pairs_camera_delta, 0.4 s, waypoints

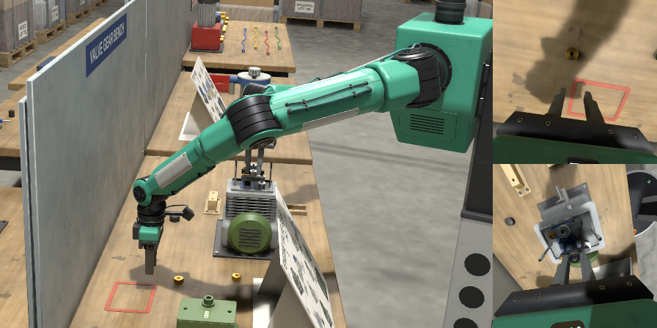R 20 14 2043, -7 94 33, 98 13 -17, 20. L -242 258 1846, -6 94 34, -3 34 -94, 35. Base. Camera 933, 6 -94 -34

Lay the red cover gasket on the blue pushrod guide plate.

R: position x=+2 y=+0 z=+1 rotation rx=+0.1 ry=+0.4 rz=-0.4 grip=-20 | L: position x=-15 y=+38 z=+15 rotation rx=+0.0 ry=+0.0 rz=+0.1 | base forward=+0 left=+0 turn_left=+0.0
